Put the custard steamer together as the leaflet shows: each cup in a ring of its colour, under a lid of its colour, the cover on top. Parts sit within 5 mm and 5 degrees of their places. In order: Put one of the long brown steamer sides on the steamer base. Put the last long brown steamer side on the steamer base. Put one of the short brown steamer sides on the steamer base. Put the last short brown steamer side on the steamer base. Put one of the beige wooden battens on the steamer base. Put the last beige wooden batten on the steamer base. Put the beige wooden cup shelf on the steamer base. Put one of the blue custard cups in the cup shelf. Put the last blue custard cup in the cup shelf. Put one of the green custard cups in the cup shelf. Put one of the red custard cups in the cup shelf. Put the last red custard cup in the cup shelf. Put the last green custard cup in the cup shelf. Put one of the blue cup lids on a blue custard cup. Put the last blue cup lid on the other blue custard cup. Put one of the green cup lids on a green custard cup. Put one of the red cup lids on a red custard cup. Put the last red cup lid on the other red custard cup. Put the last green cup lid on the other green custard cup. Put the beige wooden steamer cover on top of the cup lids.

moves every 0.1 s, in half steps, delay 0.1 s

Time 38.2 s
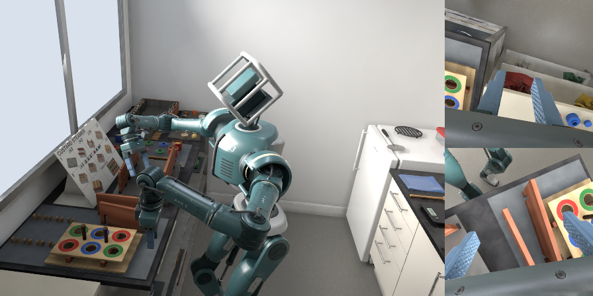C526 R423701589532587464466475409110e440679670 L454692472501600499496499400035e522656448

R485512448520494517500e465456442
R483510455521494518500e471456445
R483510463520496520500e476456448
R482506470518498521500e482456453
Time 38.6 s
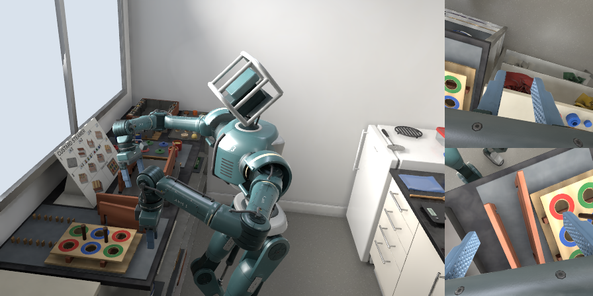C526 R420704577523595479473485405110e432670657 L454692472501600499496499400035e522656448

R480504477517498520500e485456459
R480502483515498518500e490458465
R482500487514498517500e493462467
R484498490511500514500e496466473
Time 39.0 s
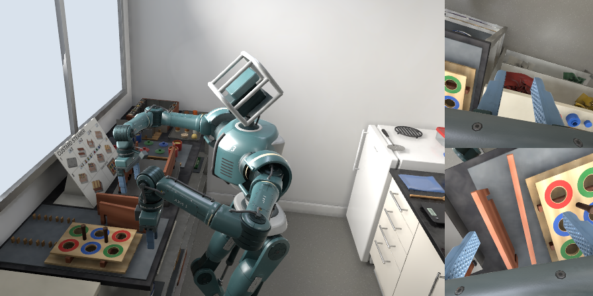C526 R416705572509599492476494403110e429661648 L455692472501600499496500400035e522656448

R486498494510500513500e497478480
R489498494507500510500e499484487
R494498497e499492490
R497500500501500501500e500496497
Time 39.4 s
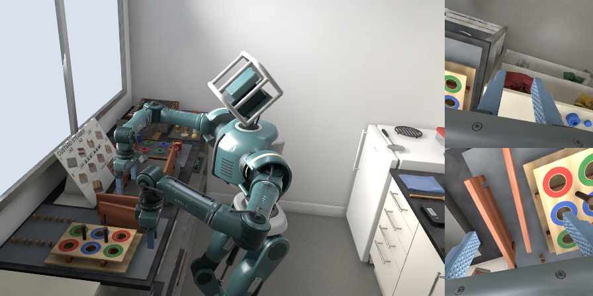C526 R413704570499600499476499403110e428655643 L454692472501600499496500400035e522656448

hold
hold
hold
R499514501500500500460
R494530503499502499460
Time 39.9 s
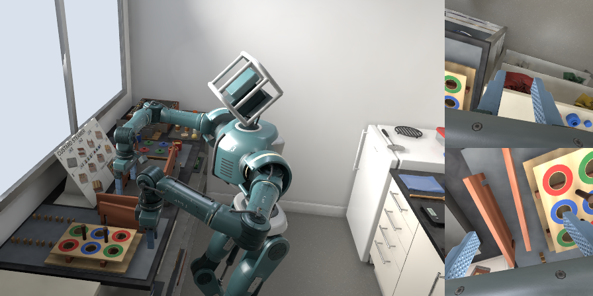C526 R413704570499600500476499403110e428655643 L454692472501600499496500400035e522656448

R493550504499502499460
R494560503500502500460
R500554503500500500460
R501538499500500500460
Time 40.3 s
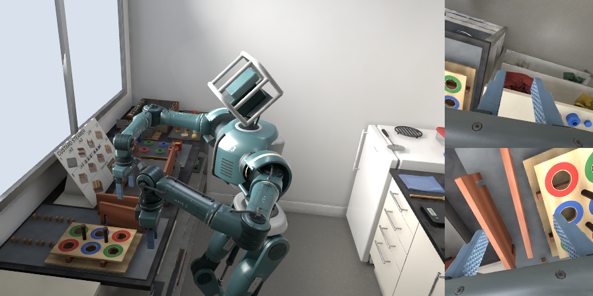C526 R412714571500600499475499403081e428660644 L454692472501600499496500400035e522656448

R500520500500500500465
hold
hold
hold
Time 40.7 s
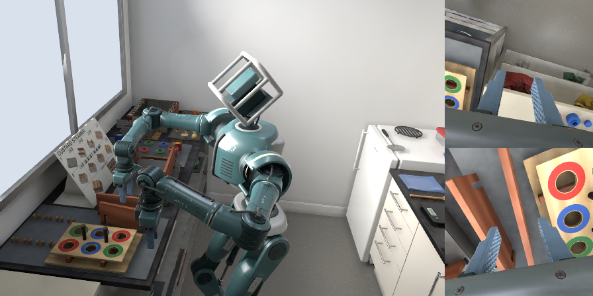C526 R412719571500600499475499403045e428662644 L454692472501600499496500400035e522656448

R501520501
R501544501
R501568501
R499574499
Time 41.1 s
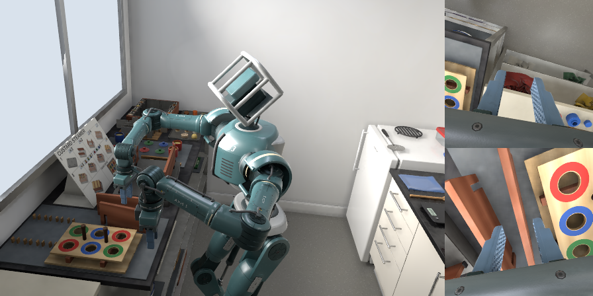C526 R412723571500600500475500403037e428664644 L455692472501600499496500400035e522656448

R500564500
R500546500
R500524500
R501510499500500500462
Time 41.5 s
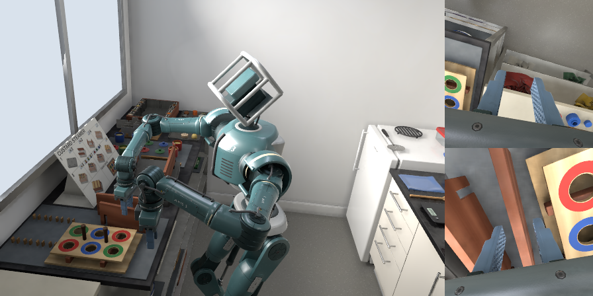C526 R412736571500600500475500403037e428670643 L454692472501600499496500400035e522656448

R500502500
R500502500
hold
hold
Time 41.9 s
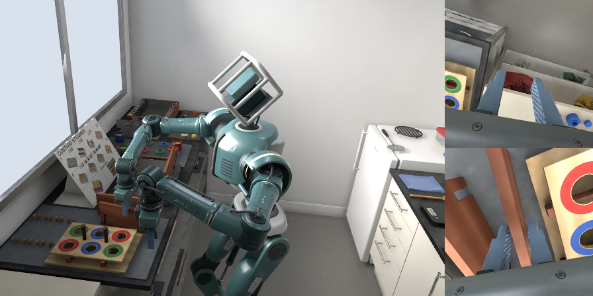C526 R412738571500600500475500403014e428671643 L454692472501600499496500400035e522656448

hold
hold
hold
R500482500
R501460501
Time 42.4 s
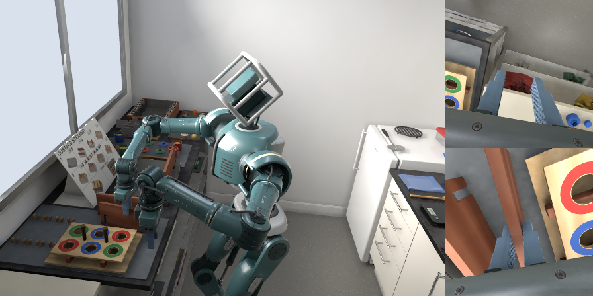C526 R412737571500600500475500403011e428671643 L454692472501600499496500400035e522656448

R500432506
R500414511500498500500
R503404523500496500500e504450527 Le500500500
R504404535500496500500e508452537
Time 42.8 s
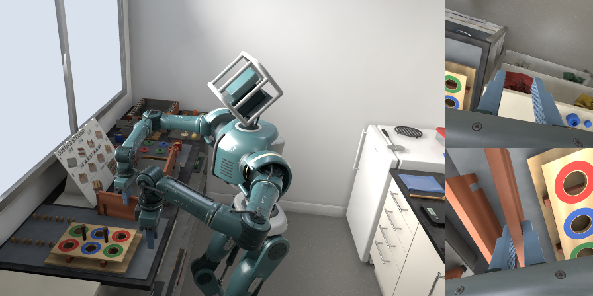C526 R412723572500600499476499403011e428666645 L454692472501600500496500400035e522656448

R505412551500496500500e514458548
R507422564500494500500
R510432578500492500500
R511440585500490500500
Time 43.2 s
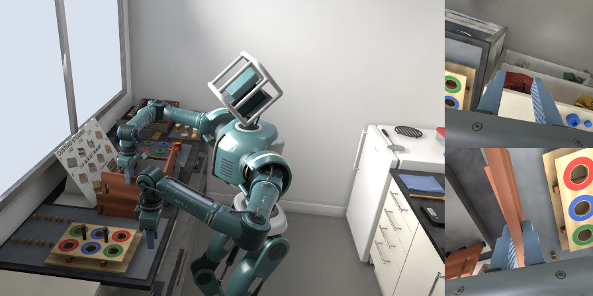C526 R414703586499600499481499402011e432656659 L454692472501600500496500400035e522656448

R511452591501490499500
R511458593501490499500
R511460596501490499500
R512462595500490500500
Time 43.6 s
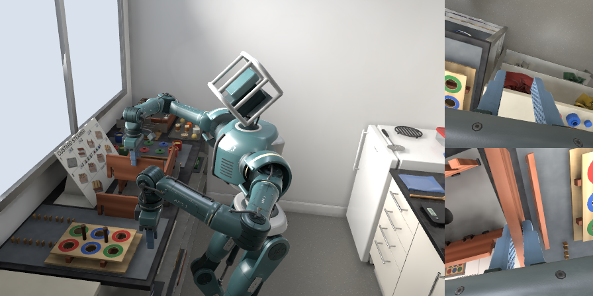C526 R416695603499600499487499401011e439654671 L454692472501600500496500400035e522656448

R511466588500492500500
R510472578500492500500
R507494558501494499500
R504518538503496500500
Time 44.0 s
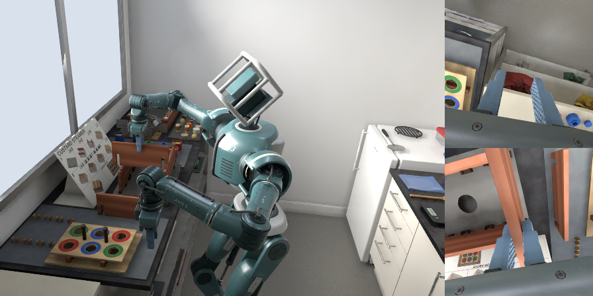C526 R418689621499600499494499400011e449655685 L454692472501600500496500400035e522656448

R501532518
R500534506500500500500
R500522500
hold
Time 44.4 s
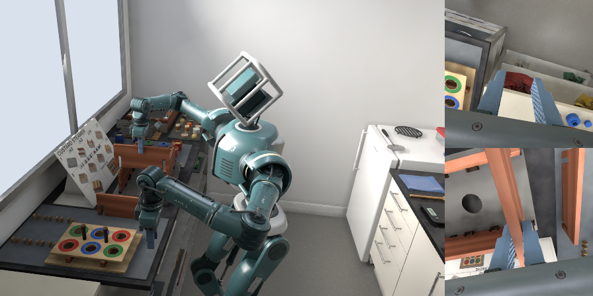C526 R418695624500600499495499400011e453657689 L454692472501600500496500400035e522656448

hold
hold
R500508500
R499518501
R500524503
